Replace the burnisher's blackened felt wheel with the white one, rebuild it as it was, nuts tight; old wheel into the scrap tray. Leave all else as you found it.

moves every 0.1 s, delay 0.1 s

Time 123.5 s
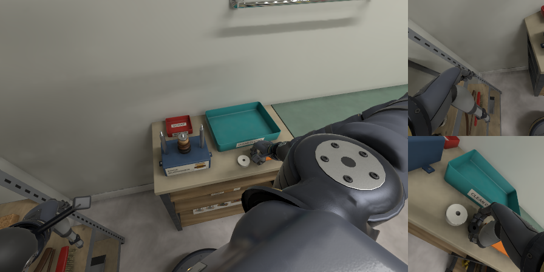C550 R560670355500600500475500597024t515526624i524565625m507565625r490543556l478542551e611557313 L416624277500600500568500427096t515512623i521394624m504394625r487393622l472396602e398613195 E457550

Rt500498500i500503500m500503500
Rt500497500i500504500m500504500
Rt500495500i500507500m500507500r500499501l500499501
Rt500494500i499508500m500507500r500499502
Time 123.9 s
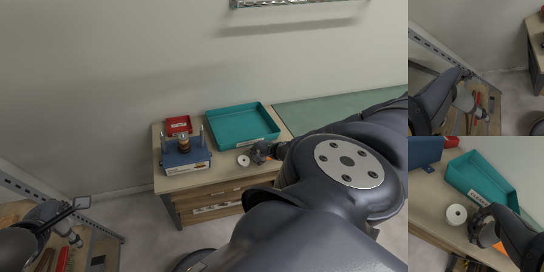C550 R560670355500600500475500597029t515524624i525568625m507568625r490543556l478542551e610557313 L416624277500600500568500427096t515512623i521394624m504394625r487393622l472396602e398613196 E457550

Rt500496500i499505500r500498506l500499504
Rr500499504l501499504
Rr500497504l501499506
Rr500499505
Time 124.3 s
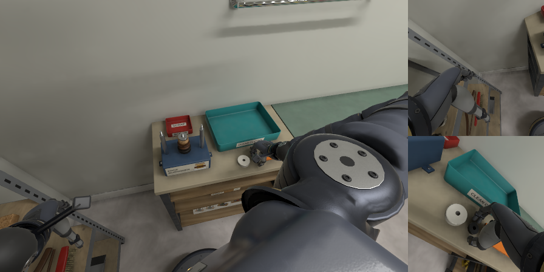C550 R560670355500600500475500597041t514518625i524575625m507575625r490541561l478540555e610557313 L416624277500600500568500427096t515512623i521394624m504394625r487393622l472396602e398613196 E457550

Rl500500503
Rl500500502
Rr500500502
hold
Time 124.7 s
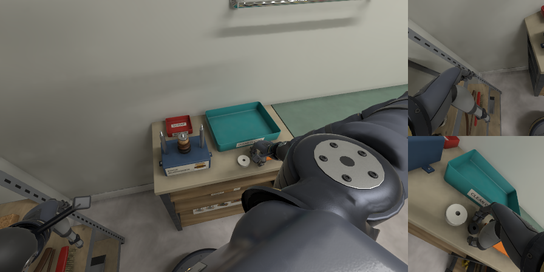C550 R560670355500600500475500597042t514518625i524575625m507575625r490540565l478539559e610557313 L416624277500600500568500427096t515512623i521394624m504394625r487393622l472396602e398613196 E457550

R500496500e500497501
R500488500e503491497
R498480502e503486494 Le499498499
R492473508e501482496
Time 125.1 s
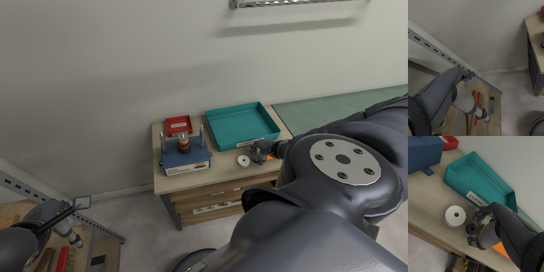C551 R560667355500600500475500597042t514518625i524575625m507575625r490540566l479539559e611555313 L416624277500600500568500427096t515512623i521394624m504394625r487393622l472396602e398613195 E457550

R484468514500499500500e500482499
R477464519500498500500
R472463522500498500500
R469464521500498500500
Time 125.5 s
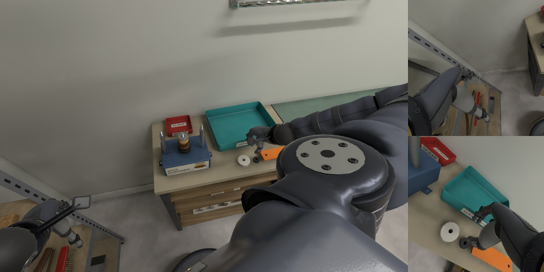C550 R551650363500600500473500596042t514518625i524575625m507575625r490540566l479539559e610547313 L416624277500600500568500427096t515512623i521394624m504394625r487393622l472396602e398613196 E457550

R466465519500497501500
R465466517500497501500
R463467514500497500500
R461468511500497500500
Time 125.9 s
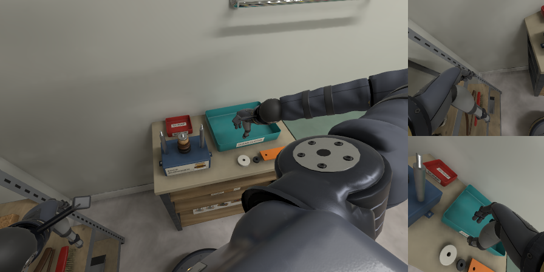C550 R537637370500600500469500595042t514518625i524575625m507575625r490540566l479539559e608547316 L416624277500600500568500427096t515512623i521394624m504394625r487393622l472396602e398613196 E457550

R460468509500497500500
R459469506500496500500
R458471502500496500500
R456474498501497500500
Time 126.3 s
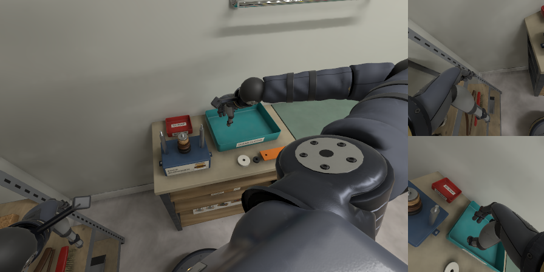C550 R519623373500600499464501593042t514518625i524575625m507575625r490540566l479539559e603551323 L416624277500600500568500427096t515512623i521394624m504394625r487393622l472396602e398613196 E457550

R454477493501497501500
R454481489500497500500
R454487484500497500500
R454495480500497500500e464512527
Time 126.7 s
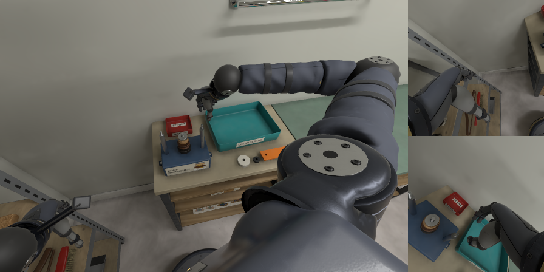C550 R497613368500600500459500591042t514518625i524575625m507575625r490540566l479539559e588559338 L416624277500600500568500427096t515512623i521394624m504394625r487393622l472396602e398613196 E457550

R458506477500497500500
R464519476500497500500
R473530479
R484534486
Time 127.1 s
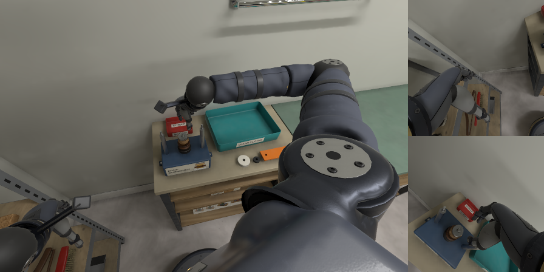C550 R481620358500600500455500590042t514518625i524575625m507575625r490540566l479539559e573566346 L416624277500600500568500427096t515512623i521394624m504394625r487393622l472396602e398613196 E457550

R493531493
R498523497
R500514499
R500505499500499500500
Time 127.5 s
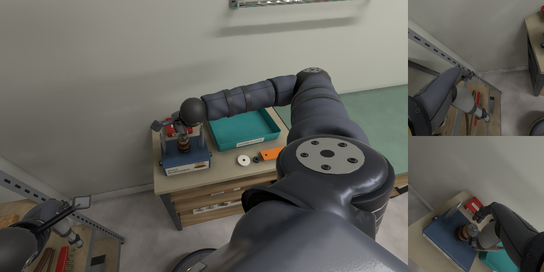C551 R479630356500600500456500590042t514518625i524575625m507575625r490540566l479539559e570570347 L416624277500600500568500427096t515512623i521394624m504394625r488393622l472396602e398613196 E457550

hold
R500500500
hold
Ri500501500
Rt500495501i500507502m500504501r500500503l500499501
Rt500485501i499518501m499513501r499499518l501497511
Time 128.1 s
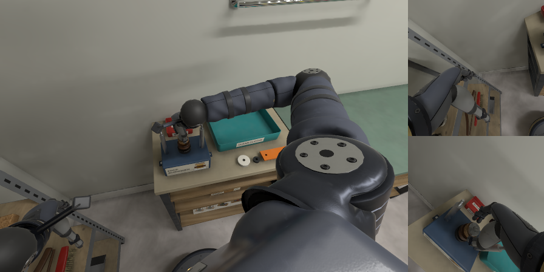C550 R479631356500600500455500589042t514518625i524575626m507575625r490540566l479539559e570570347 L416624277500600500568500427096t515512623i521394624m504394625r487393622l472396602e398613196 E457550

Rt501475500i498524500m498523501r497519546l500505533
Rt501475497i497523497m498526499r497555552l496534547
Rt501483497i498514497m498519499r498562537l491563533
Rt500492498r500549510l492556512
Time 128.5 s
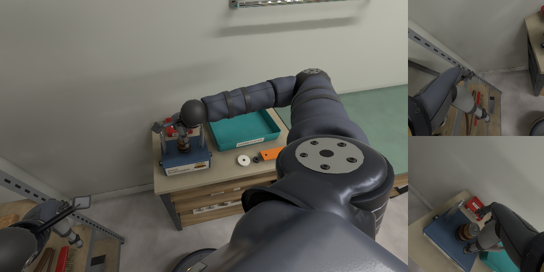C550 R479631356500600500455500589093t515493624i522603625m505600626r487571620l477554603e570570347 L416624277500600500568500427096t515512623i521394624m504394625r487393622l472396602e398613196 E457550

Rr501520498l497535495
Rr500509498l500513494
Rt500508502i500496501m500497500r500499499l501491504
R500505500t500517502i500488501m500489500r500489500l501494503
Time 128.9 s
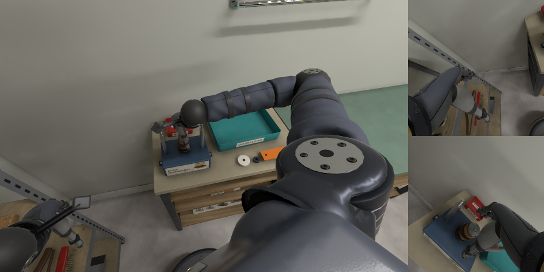C550 R479631356500600500455500589096t515489623i521603625m504606626r488605622l472601604e570570347 L416624277500600500568500427096t515512623i521394624m504394625r487393622l472396602e398613196 E457550

R500513500t500516501
R500520500t500511500i500493499m500489500r500488500l501496501
R500523500t500502500i500493499m500489500r500495500l500495502
R500519499t500503500i500497500m500496500r500495500e497505500
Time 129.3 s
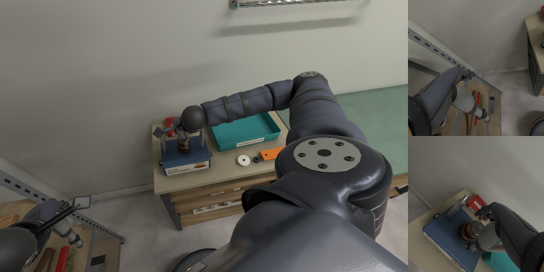C550 R479639356500600500455500589071t515505625i521591626m504592626r488590622l473590609e569573346 L416624277500600500568500427096t515512623i521394624m504394625r487393622l472396602e398613196 E457550

R500512500i500496500m500495500r500497500e498501501
R500505500t500513499i500496500m500499499
Rt500500499i500499500m500498500
Rt501516499i500491500m500494500
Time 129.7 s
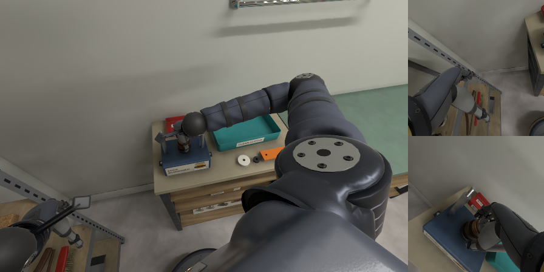C550 R479642356500600500455500589060t515511624i521586626m504588625r488588622l472589609e569574347 L416624277500600500568500427096t515512623i521394624m504394625r487393622l472396602e398613196 E457550

Rt500495500i500501500m500499500
R500500500t500502500i500498500m500497500r500497500l500498500
Ri500496500m500495500r500495500l500497500
Rt500499500i500496500m500495500l500497500
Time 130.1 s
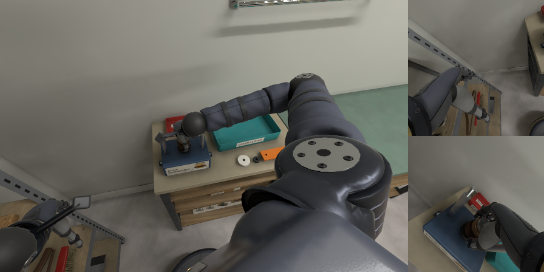C550 R479642356500600500455500589057t515513624i521584626m504585625r488586622l473588610e568574347 L416624277500600500568500427096t515512623i521394624m504394625r487393622l472396602e398613196 E457550

Ri500496500m500495500r500495500l500496500
Ri500495500m500495500r500495500l500496500
Ri500495500m500495500r500495500l500496500
Ri500494500m500495500r500495500l500496500
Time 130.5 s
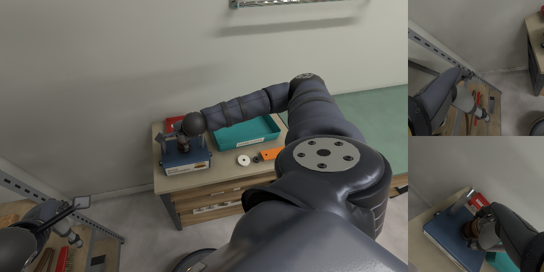C550 R479642356500600500455500589050t515512624i521577626m504577626r488579622l473582609e568574347 L416624277500600500568500427096t515512623i521394624m504394625r487393622l472396602e398613196 E457550

Ri500494500m500500499r500495500l500496500
Rt500501500i500499500m500499500r500494500l500495500
Rt500506500i500497499m500498500r500493500l500492500
Rt500512499i500494499m500496500
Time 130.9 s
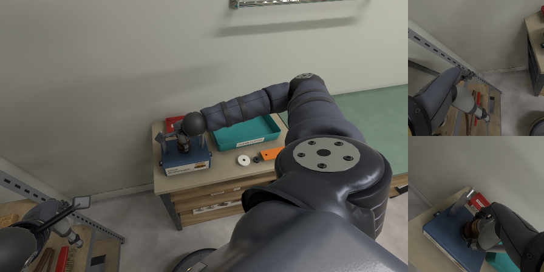C551 R479642356500600500455500589047t515513624i521574626m504576625r488572622l472576609e568574346 L416624277500600500568500427096t515512623i521394624m504394625r487393622l472396602e398613196 E457550

Rt501517498i500491498m500495499
R500499499i500491498
R500493500t501517497i499488498m500492498r500497500l500497500
R500485500
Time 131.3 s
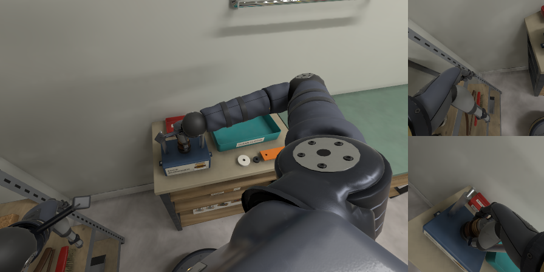C551 R479641356500600500455500589042t516517624i521573625m504575626r488569622l472571610e569573346 L416624277500600500568500427096t515512623i521394624m504394625r488393622l472396602e398613196 E457550

R500474500m500491498l500497500
R500466500m501492498
R501463500
R501464500
